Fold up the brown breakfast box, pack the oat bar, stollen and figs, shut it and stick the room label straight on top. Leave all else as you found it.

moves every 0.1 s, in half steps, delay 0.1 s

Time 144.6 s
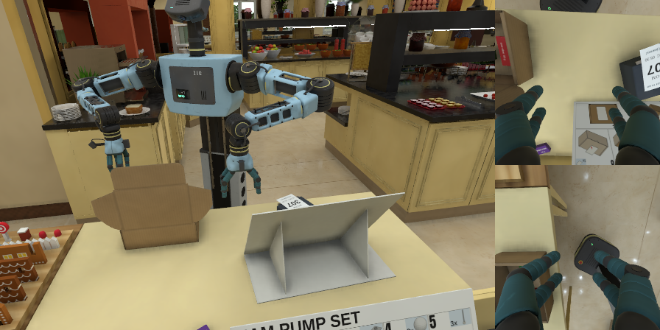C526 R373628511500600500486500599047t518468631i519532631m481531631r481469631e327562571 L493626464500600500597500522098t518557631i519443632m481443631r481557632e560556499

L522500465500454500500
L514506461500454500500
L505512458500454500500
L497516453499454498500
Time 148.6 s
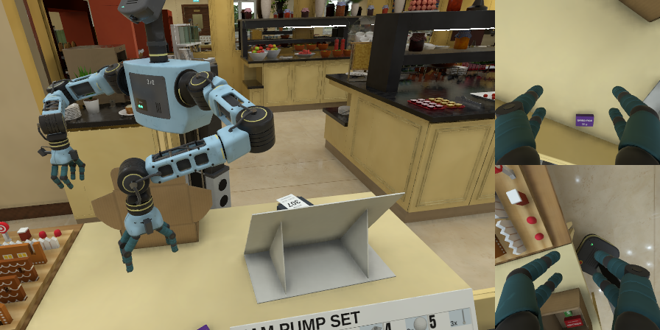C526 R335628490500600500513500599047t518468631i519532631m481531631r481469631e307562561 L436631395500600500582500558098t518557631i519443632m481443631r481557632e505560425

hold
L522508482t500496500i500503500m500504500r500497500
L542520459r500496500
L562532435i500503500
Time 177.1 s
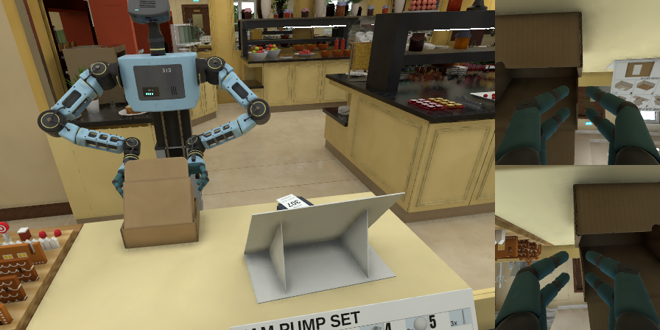C526 R386638486518546413598494517023t518480631i519520631m481520631r481480631e308586532 L448637495506536407600496505023t518519631i519480631m481481631r481520631e511586556

R443494491542484483500 L534482520497538475500
R452496487542484483500 L535482519498538477500
R461498483542484483500 L535482519498540477500
R474502479541486481500 L537480518497540475500
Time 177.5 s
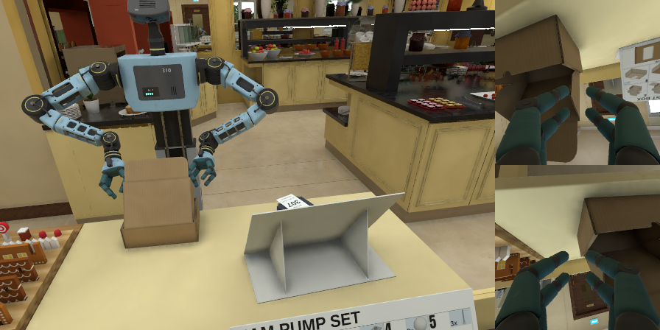C526 R377638485530563429595480522023t518480631i519520631m481520631r481480631e294572538 L453634498491536407597481484023t518519631i519480631m481481631r481520631e521576562

R483506475542486480500 L534480518496540476500
R495508472542486480500 L530476515496540476500
R504510468542484480500e512460465 L526474513498538477500
R515512465541484481500 L518466509498538477500
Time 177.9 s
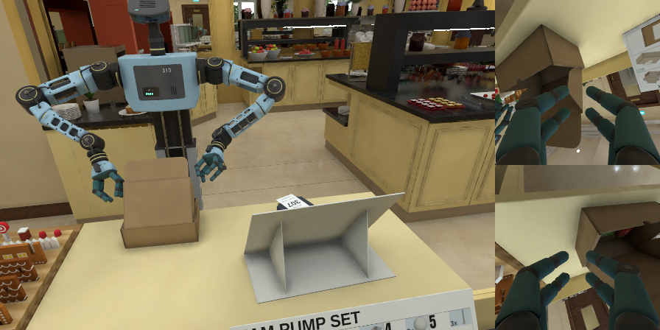C526 R375640481542575449591465523023t518480631i519520631m481520631r481480631e290564539 L458631501475536410587467462023t518519631i519480631m481481631r481520631e528566572

R516514464542484483500 L509460506498540477500
R517516461540486484500e543474439 L498452501496540476500
R516514460540488484500e542500451 L489446495496540476500
R519514460541486481500e545528459 L480438492496540476500
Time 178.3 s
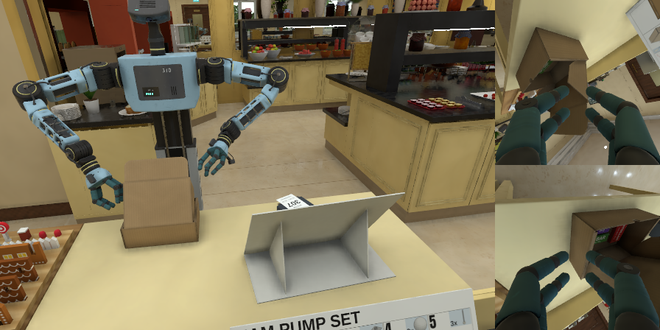C526 R378643475553580472584451521023t518480631i519520631m481520631r481480631e295558529 L459624501460540418570456444023t518519631i519480631m481481631r481520631e532558582

R522514465542484480500e548546467 L473432489497540475500
R524516468541484479500e556554466 L469430487498540477500
R523516470540486480500 L468430486497538478500
R519512475532488483500 L468430486496538481500
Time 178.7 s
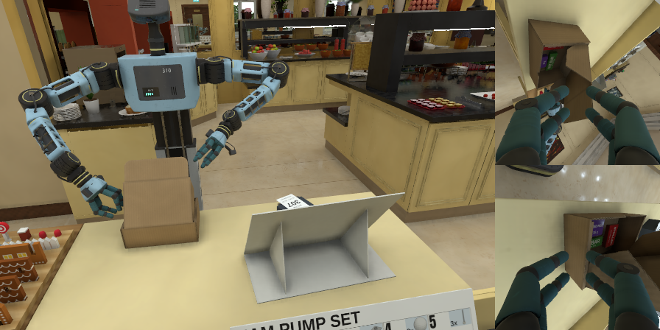C526 R381646469563578497577438514023t518480631i519520631m481520631r481480631e303564523 L455614499449547428549446431023t518519631i519480631m481481631r481520631e533553586

R514506485521492488500 L468432486495538479500
R507502495 L468436486497540478500e497454461
L465450481496540476500e489446439
L466464482498536480500e487446436
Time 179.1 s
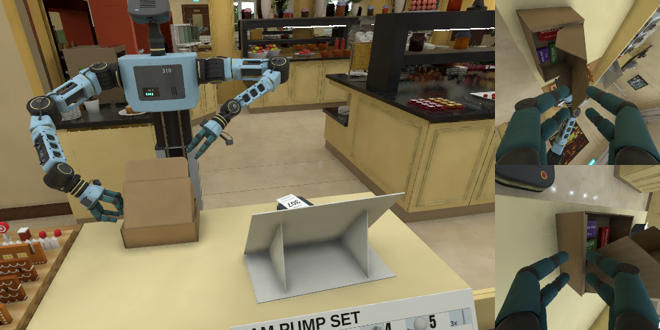C526 R384648466568573509572431510023t518480631i519520631m481520631r481480631e312570519 L450603497440552439525440424023t518519631i519480631m481481631r481520631e533547582

L476480487498524487500
hold
hold
hold
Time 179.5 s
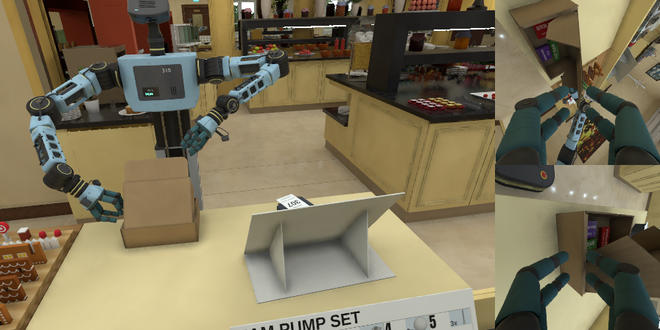C526 R383648466568573509572431510023t518480631i519520631m481520631r481480631e312570519 L446600494437557447510438422023t518519631i519480631m481481631r481520631e531540574

hold
R500500507500502500500 L496498488504502499500
R501500512500504500500 L492498471507504500500e490482461
R499500513 L482506464507504500500e483488444
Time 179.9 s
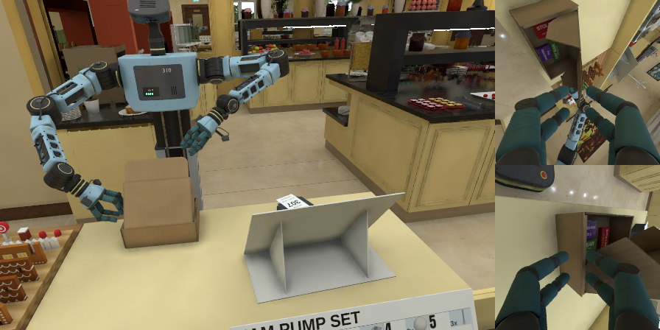C526 R384648467568573509572432509023t518480631i519520631m481520631r481480631e312570519 L446600493437557448510439421023t518519631i519480631m481481631r481520631e531540574

R499500508500504500500 L470520465506502501500e477500436
L464530469e477510436
R500498503 L459534470e475524437
L459534473
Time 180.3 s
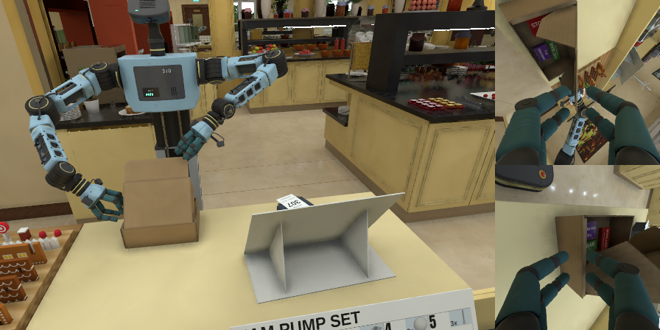C526 R384648468568573507573432508023t518480631i519520631m481520631r481480631e310570520 L441603487436559451509442419023t518519631i519480631m481481631r481520631e528539564

L460534474
L471522483
hold
hold
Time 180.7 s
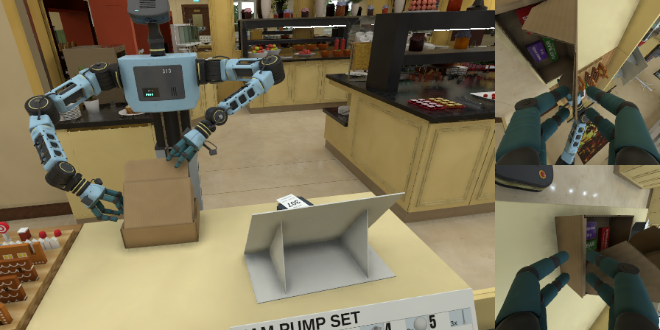C526 R384648468568573507573432508023t518480631i519520631m481520631r481480631e310570520 L435608483435559451509442419023t518519631i519480631m481481631r481520631e524543555

hold
hold
L500500503
R501500502 L499504506497500500500t500496500i500505500m500505500r500495500
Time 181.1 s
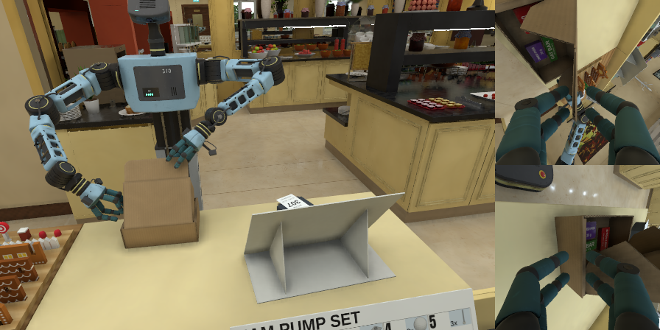C526 R384648468568573507573432508023t518480631i519520631m481520631r481480631e310570520 L435608483436559451509442419023t518519631i519480631m481481631r481520631e524544555

R505502504 L498508511494500499500
R509504503 L497510517490500500500m500505500r500495500
R511506505 L498514521487500499500t500496500i500505500m500505500r500495500
R511506505 L499514523487500499500i500505500m500505500r500495500
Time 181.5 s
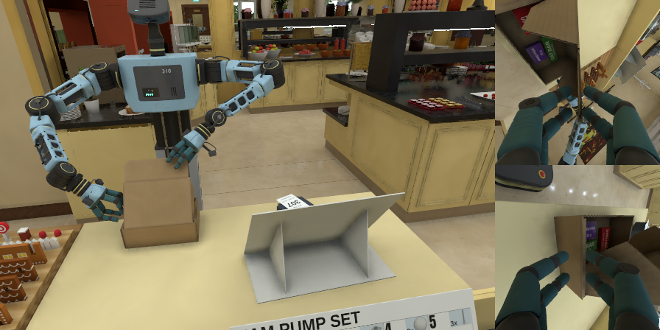C526 R384648468568573507573432508023t518480631i519520631m481520631r481480631e310570520 L435610484436557449509439421014t518516631i519485631m481486631r481515631e525547556

R509506503 L499514520487500499500t500496500m500505500r500501500
R509508503 L498512518487500499500t500496501i500505500m500505500r500501500
R508514501 L499512516489500498500t500501500i500505500m500505500
R507520503 L499508513t500502500i500505500m500505500
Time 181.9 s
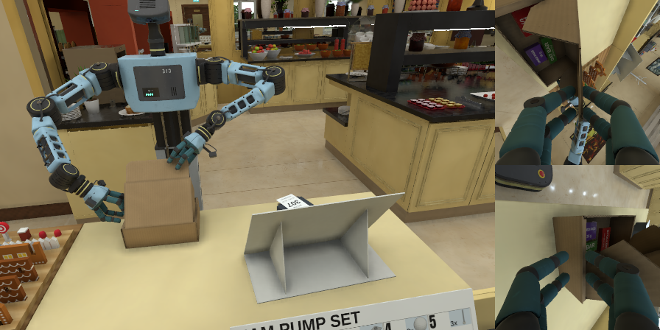C526 R386650468568573507572432508022t518480631i519518631m481520631r481480631e311571519 L434612487436554445508433426005t518512631i519490631m481491631r481515631e527554560

R504524502i500502500 L500504507496500501500i500505500m500504500
R501520502 Lt500490497i500511495m500511495r500487495
R500516503 Lt500481492i500521487m500521486r500474487
Rm500498500 Lt500476488i500528479m500528479r500467480
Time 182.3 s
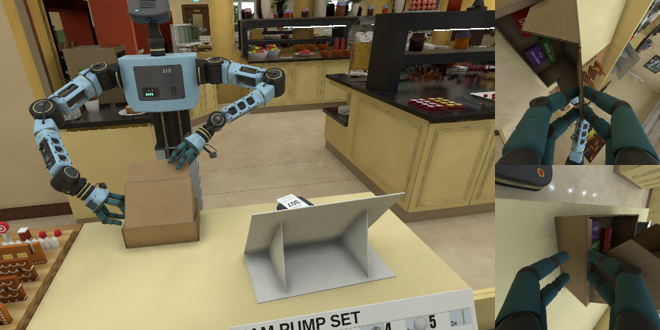C526 R386652468569572507572431508026t518480631i519522631m481522631r481480631e313573519 L434613488436552443508431428000t518511631i519496630m481497630r481512631e527557562

Ri500497501m500496500 L501500502t500479488r500470481
Rm500495500
Ri500495500 Lt500480489
Rm500493499
Ri500494500
Ri500493500m500492499 L501502504492500499500
Rm500492499 L500508510476498497500
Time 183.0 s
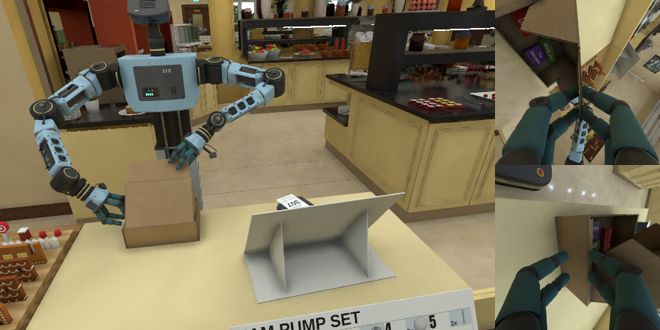C526 R386652468569572507572431508027t518480631i519523631m481523631r481480631e313573519 L434613488436552443508431428000t518509630i519497630m481498629r481511630e527557562

R502512503i500493499m500491499 L500512514463498496500
Ri500492499 L500514517455496495500
Rm500491498 L501514516452496494500
Rm500491498 L500514514449496494500
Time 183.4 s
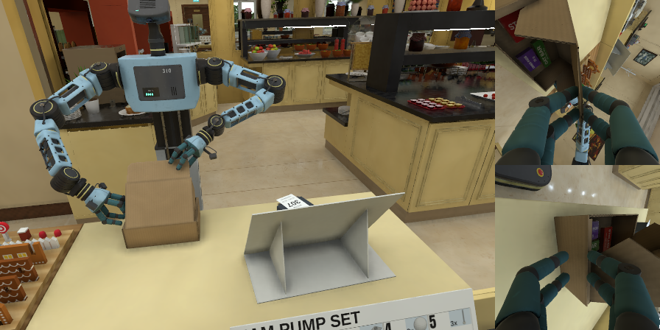C526 R387652468569572507571430508025t518480631i519521631m481522632r481480631e313573519 L434615490438543435507420440000t518509630i519496630m481498629r481511630e527567568

Ri500492499m500490498 L500514514449498494500
L499516513448500495500i500528480m500525482r500469481
Ri500491499 L500516510449500494500
Rm500489498 L501518509454498493500e439596594
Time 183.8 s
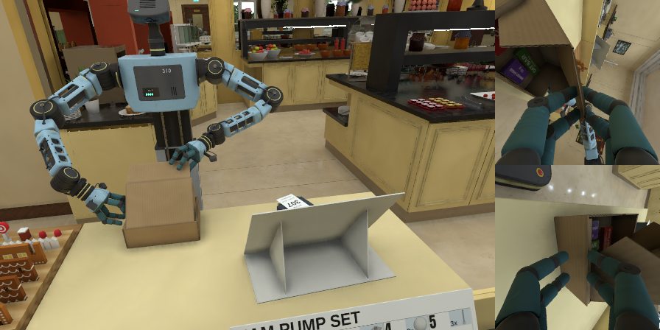C526 R387652468569572507571430508025t518480631i519521632m481522632r481480631e313573519 L434617491440525424505407465000t519507629i519495630m481499629r481512631e524580579

L505522507458498493500e447572574
Ri500491498m500489497 L506524505457498491500e469538529
L503524505454498490500t500483490m500522483r500468479
L502524503450500491500
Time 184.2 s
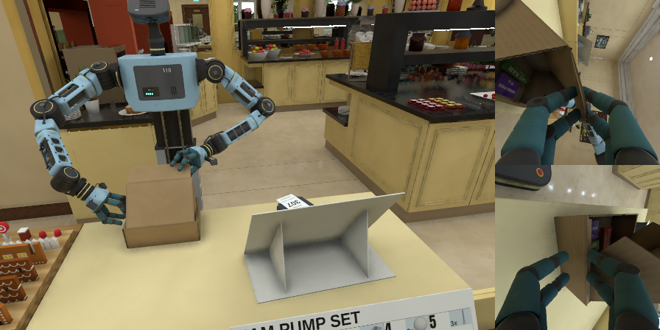C526 R387652468569572507571430508025t518480631i519521632m481521632r481480631e313573519 L434620492441508420502401488000t519507629i519494630m481500628r481513631e516593590

Rm500489497 L503524500448500492500
Ri500490498m500489497 L502524499448502492500
L502524499450500491500
Rm500488497 L502524496450500491500
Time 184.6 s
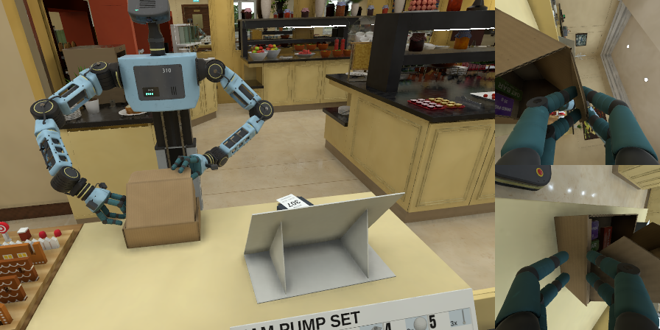C526 R387652468569572507571430508024t518480631i519521632m481521631r481480631e313573519 L434623493441488420498401516000t519507629i519494630m481500628r481513631e514595585

Ri500490497 L504524495450500491500m500521484r500467479
Rm500488496 L503524493450500491500
L501522492451500493500
L503516493464498494500
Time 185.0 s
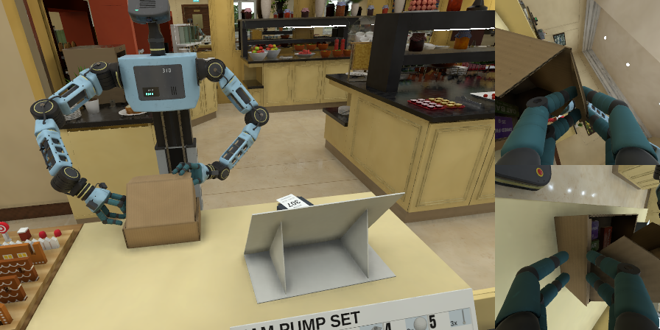C526 R387652468569572507571430508024t518480631i519520631m481520631r481480631e313573519 L434627493440468427495410543000t519507629i519494630m481500628r481513631e508600579

Ri500490498
Rm500488497
Li500530479m500521485
Ri500489498
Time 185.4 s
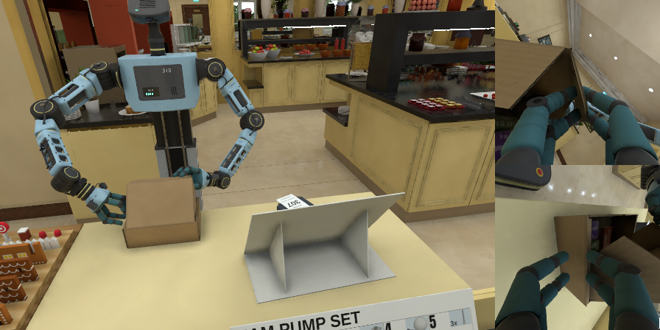C526 R387652468569572507571430508024t518480631i519520631m481520631r481480631e313573519 L434629492439459432493418556000t519507629i519494630m481500628r481513631e503603576

hold
Lt500490495i500518490m500512493r500480490
Lt500499499i500502499m500501499r500498499
Ri500489497 Lt500502500i500498500m500498500r500502500
Rm500487497 L500500500t500504500i500496500m500496500r500503500
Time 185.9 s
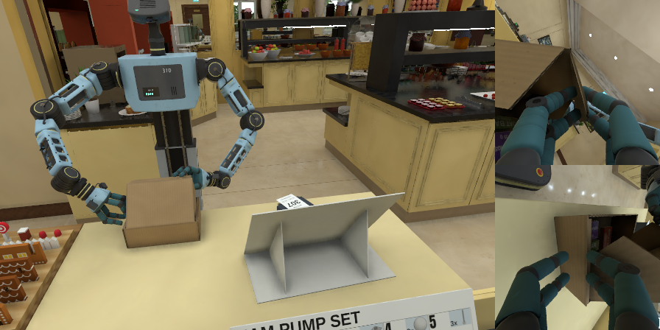C526 R387652468569572507571430508024t518480631i519520631m481520631r481480631e313573519 L434629492439459432493418557000t519509630i519493630m481499628r481515631e503603576

Lt500505500i500493500m500489501r500503499
Lt500506501i500493501m500488502r500502499
Lt500505501m500490502r500500499
Lt500502501m500494502
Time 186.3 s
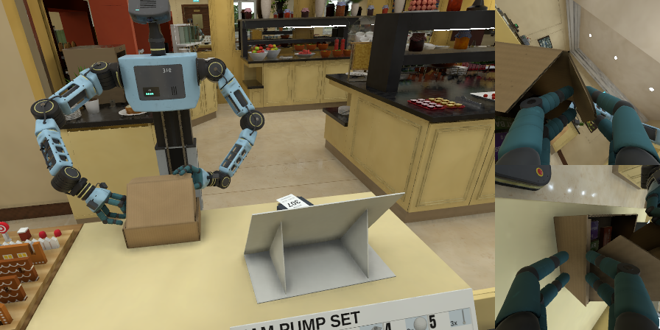C526 R387652468569572507571430508023t518480631i519519631m481519631r481480631e314573519 L435629492439459432492418557012t519515630i519486630m481489630r481522631e503603576

Lm500496501
Li500499500r500496499
Lr500495499
Ri500490498
L500496500506500501500r500494499
L500484503517500503500r500494499
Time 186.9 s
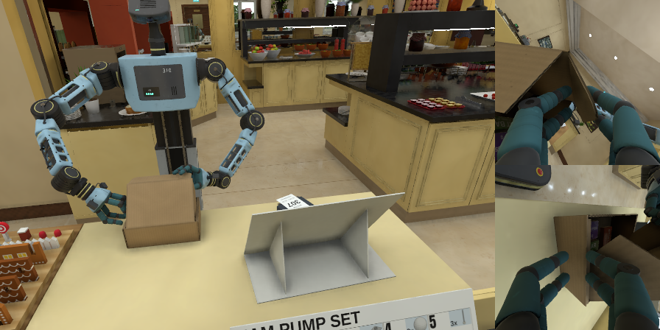C526 R387652468569572507571430508023t518480631i519519631m481519631r481480631e314573519 L434629492439459432492418557015t519516631i519484631m481484631r481523631e503603576

L501472509529500504500r500493499
Rm500488496 L503466518535500505500
L513468532531500503500
L530480557
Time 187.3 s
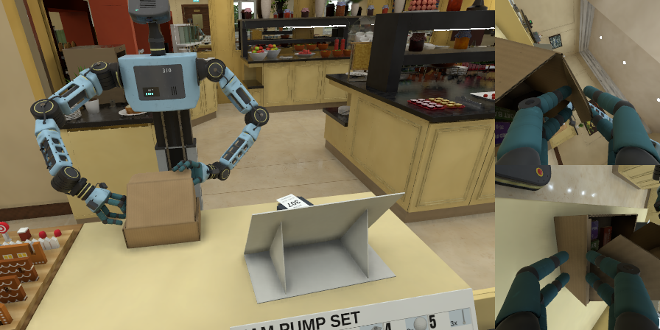C526 R387652468569572507571430508023t518480631i519520631m481520631r481480631e313573519 L435625494440469426494410543015t519516631i519484631m481484631r481518631e509599580

L529486570508500501500r500498499
L505484570r500499499
L465474551r500499500
L421466530r500500501
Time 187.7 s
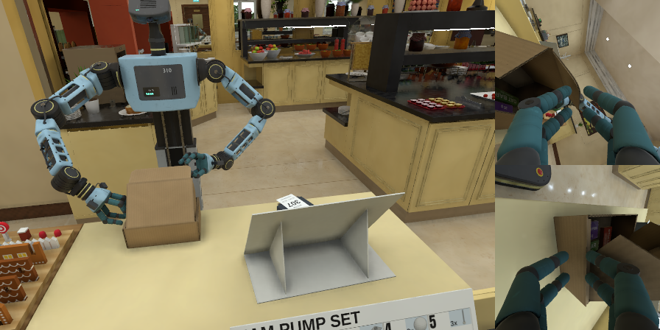C526 R387652468569572507571430508023t518480631i519519631m481519631r481480631e314573519 L438622505441474424494407537016t519516631i519484631m481484631r481516630e516593588

Rm500489497 L391460515
L376456508
L373454503
L376454494
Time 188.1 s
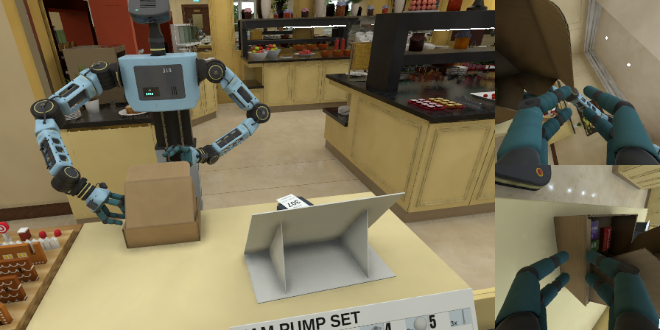C526 R387652468569572507571430508023t518480631i519520631m481519631r481480631e314573519 L421615508441473424495407537016t519516631i519484631m481484631r481516631e511598590

L389458477
Rm500489498 L412462454
L441470446
Rm500490498 L470482460
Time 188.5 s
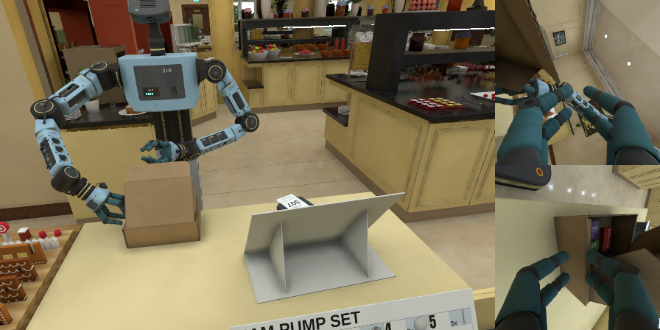C526 R387652468569572507571430508024t518480631i519520631m481519631r481480631e314573519 L403608503441472424495407538016t519516631i519484631m481484631r481516631e497608590

hold
hold
hold
hold
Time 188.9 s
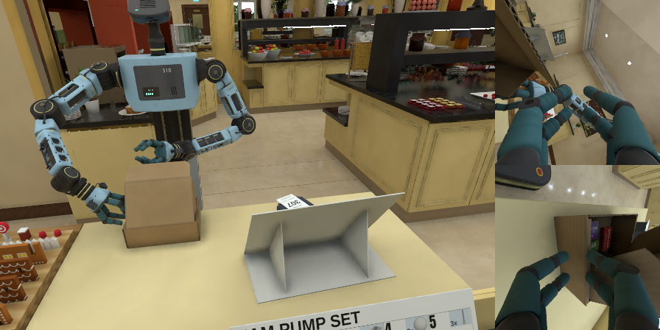C526 R387652468569572507571430508024t518480631i519520631m481519631r481480631e313573519 L401606500441473424495407537016t519516631i519484631m481484631r481516631e493610587

Ri500489497
L498502497
L499504496
hold
L500502497
hold
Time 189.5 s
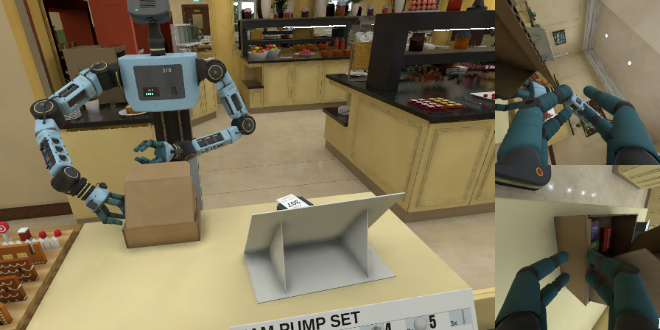C526 R387652468569572507571430508024t518480631i519520631m481519631r481480631e313573519 L401607499441473424495407537016t519516631i519484631m481484631r481516631e493610586

Rm500490497
hold
L500500497
L502490486
Ri500489497 L504480471
L506474459
L507476454
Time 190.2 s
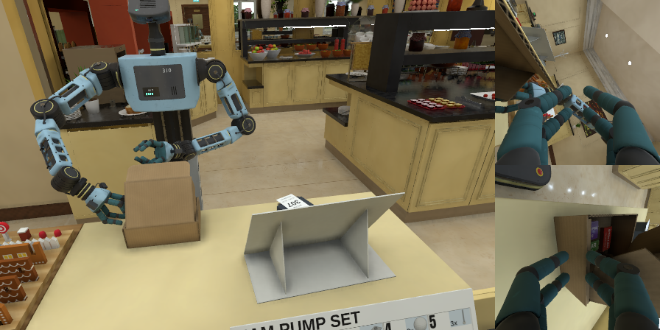C526 R387652468569572507571430508023t518480631i519520631m481519631r481480631e313573519 L401605497441473424495407537016t519516631i519484631m481484631r481516631e493610585

L506498467
L503524483
L500546497499502498500
L500556500497502500500i500497501
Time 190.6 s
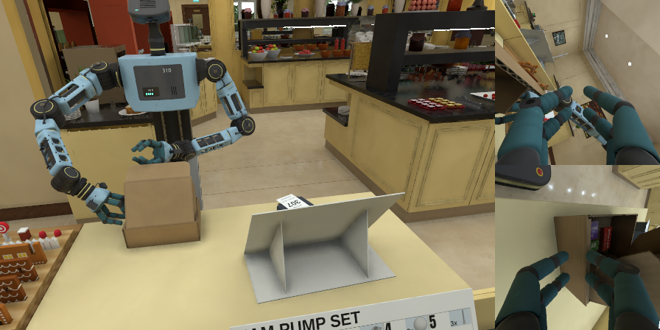C526 R387652468569572507571430508023t518480631i519520631m481519631r481480631e313573519 L402604491441473424495407537013t519516631i519486630m481484631r481516631e493610581

L500560497494500499500
L501560492494500499500i500495502
L501560484494500499500i500494502
Rm500491498 L503556476494500499500i500493502
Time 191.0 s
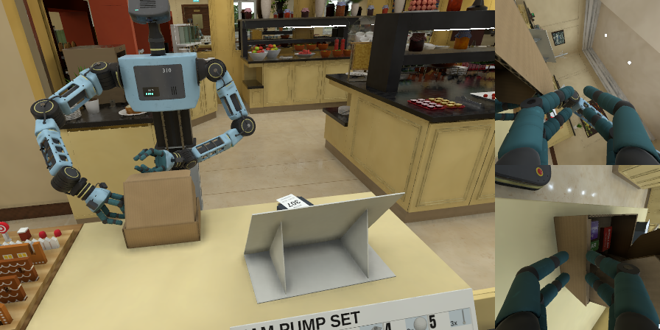C526 R387652468569572507571430508023t518480631i519520631m481519631r481480631e314573519 L402613492441471425495408540012t519516631i519487630m481484631r481516631e493609578

L505554469
L505548465496500498500i500493501
L505534472
hold
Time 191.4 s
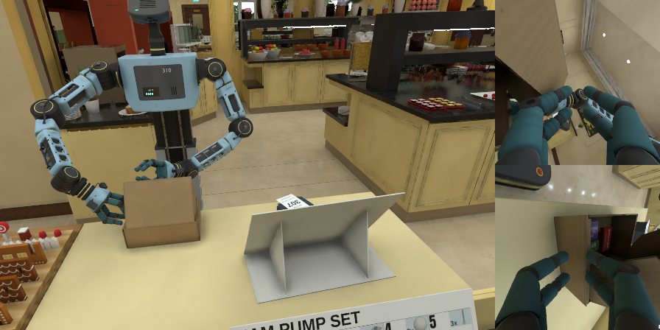C526 R387652468569572507571430508023t518480631i519520631m481519631r481480631e313573519 L402622487441469426494410543015t519516631i519484631m481484631r481516631e490609572

hold
hold
Ri500489496
hold
L499500498
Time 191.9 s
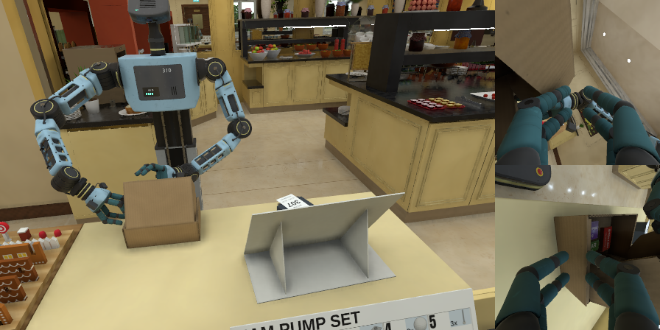C526 R387652468569572507571430508023t518480631i519520631m481519631r481480631e313573519 L403624486440469426493410543017t519516631i519483631m481484631r481516631e489609570

Rm500491498 Le509488474
Ri500489497 Li500497501e517476454
Le521466439
Li500499500e516462435
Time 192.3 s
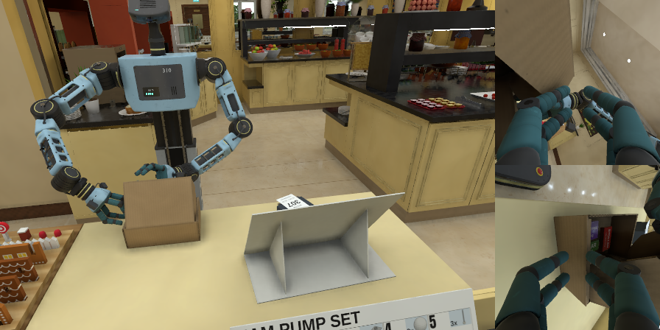C526 R387652468569572507571430508023t518480631i519519630m481519631r481480631e313573519 L403624486440469426494410543018t519516631i519482631m481484631r481516631e490608567

Ri500489498 L500502497500502500500i500499500e511460432
Le507466444
Li500499500
L500502497
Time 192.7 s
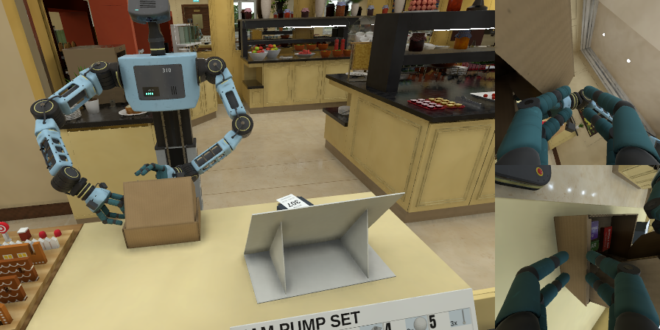C526 R387652468569572507571430508024t518480631i519520631m481520631r481480631e314573519 L403624486440469426494410543016t519516631i519483631m481484631r481516631e493601557

Rm500491498 L500502497500500500500
Ri500488497
Li500498501
hold
L500498497508500501500t500511500i500486501m500489500r500511500
L501496492524500503500t500519500i500475500m500481500r500519500
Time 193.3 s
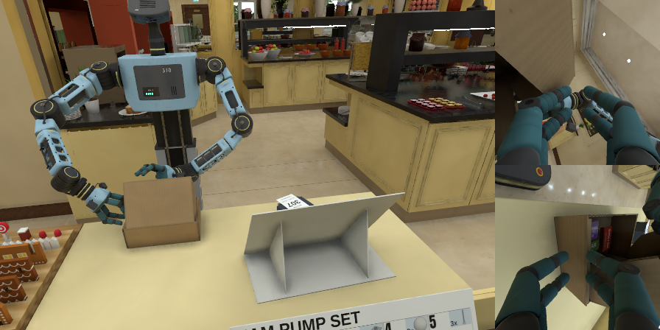C526 R387652468569572507571430508024t518480631i519520631m481520631r481480631e313573519 L403624485440469426494410543016t519516631i519484631m481484631r481516631e493600555

L502490486538500505500i500473499
L502486486546500507500i500477498
L502480489549500507500i500482498e533484509
L500478490549502507500i500486498
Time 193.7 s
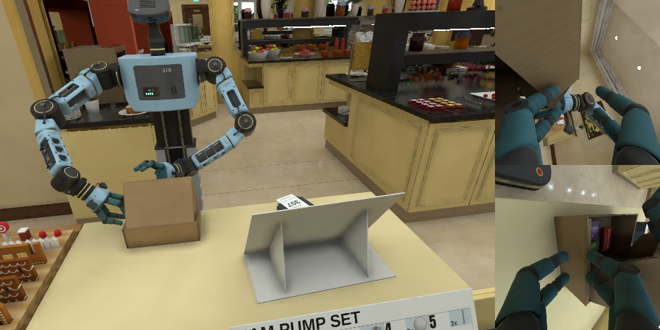C526 R387652468569572507571430508024t518480631i519520631m481520631r481480631e314573519 L403623484441481421496404526052t519534631i519465631m481467631r481533631e497599557

Ri500487497 L500476490549502507500i500490499
L501478487549502507500i500494500
L501478484549500507500i500498501
L500480483549500507500i500501501
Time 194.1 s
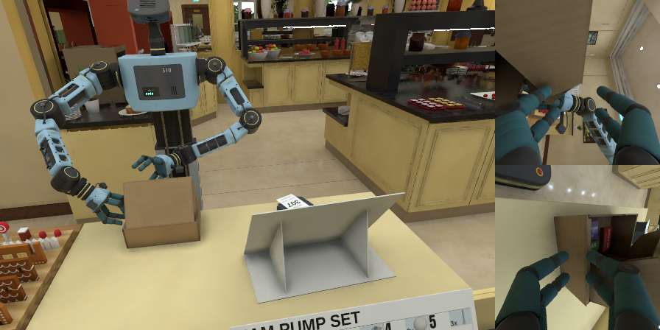C526 R387652468569572507571430508024t518480631i519520631m481520631r481480631e314573519 L404620482441502419500400497063t519535631i519455629m481465631r481535631e502596557

L499482481549500507500i500503501
L501486480549502507500i500504501
L501488480551502506500i500505501
L502492479551500506500i500505501
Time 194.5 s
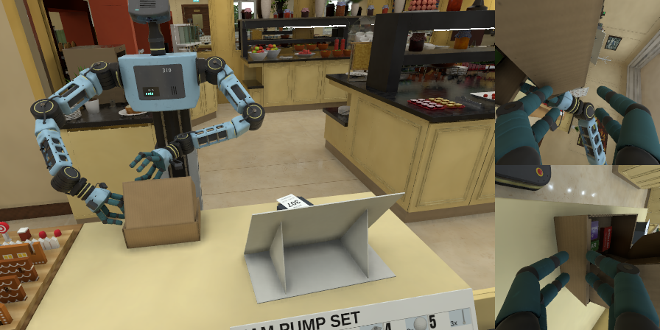C526 R387652468569572507571430508023t518480631i519520631m481520631r481480631e314573519 L404617479441522423505405469060t519535631i519458630m481465631r481535631e505589551

Ri500487496 L502496479549500505500i500505501
L504498478549500505500i500505501
L503500476551500506500
L503500476551500506500i500503500
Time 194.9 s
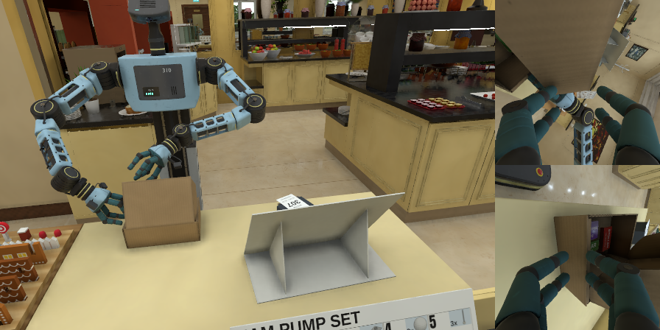C526 R387652468569572507571430508023t518480631i519520631m481520631r481480631e314573519 L404616476439541432508418443054t519535631i519464631m481465631r481535631e506577543

L504502478552500505500
Ri500488496 L502504479552500505500
L505508482547500504500
L503512491537498504500i500499500
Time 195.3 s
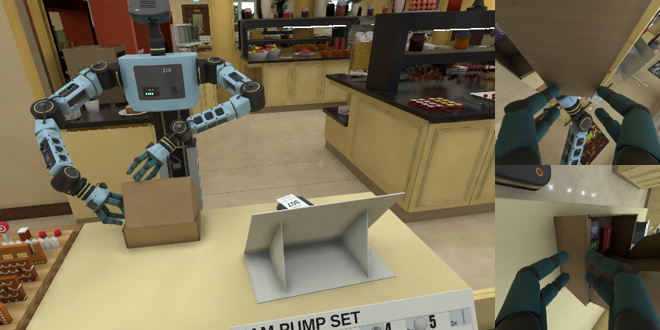C526 R387652468569572507571430508023t518480631i519519631m481520631r481480631e313573519 L404617473436556447511439422052t519535631i519467631m481465631r481535631e504562535

L501522502526498502500
Ri500488497 L500532517510500500500t500499500
L496542529499500498500
L495552535491500497500t500498500i500501500m500501500r500499500
